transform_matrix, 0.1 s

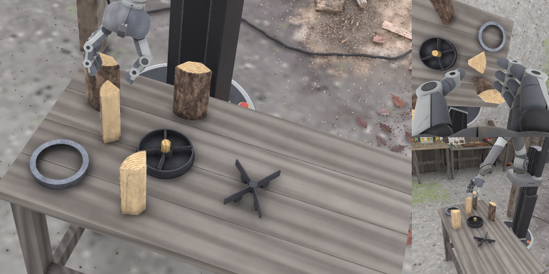R 561 162 225, 40 -1 -92, 40 -90 19, 66, tips 0 -46 176, 30 43 178, 0 44 178, -30 43 178. Camera 1458 968 1369, -57 -33 -75, -58 81 8
matrix: 0.824 0.403 0.398 0.561 0.444 -0.896 -0.011 0.162 0.352 0.186 -0.918 0.225; gripper: 0.066; thumb: 0.000 -0.046 0.176; index: 0.030 0.043 0.178; middle: 0.000 0.044 0.178; ring: -0.030 0.043 0.178

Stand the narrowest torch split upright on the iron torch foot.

matrix: 0.824 0.403 0.398 0.568 0.443 -0.896 -0.011 0.164 0.352 0.186 -0.918 0.207; gripper: 0.067; index: 0.030 0.044 0.178; ring: -0.030 0.044 0.178
